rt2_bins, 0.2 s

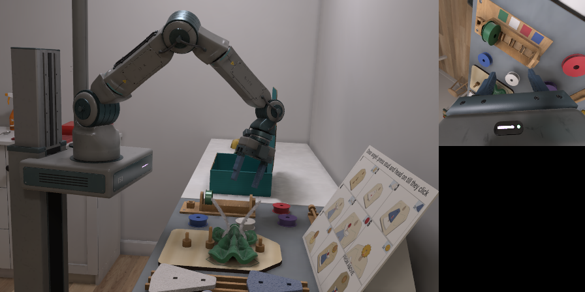R 542 0 112, -24 -30 -92, 70 60 -38, 70. Base. Camera 724 -1275 454, -20 96 -18, 98 21 4

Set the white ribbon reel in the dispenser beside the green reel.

0 137 120 125 112 111 112 93 128 128 128
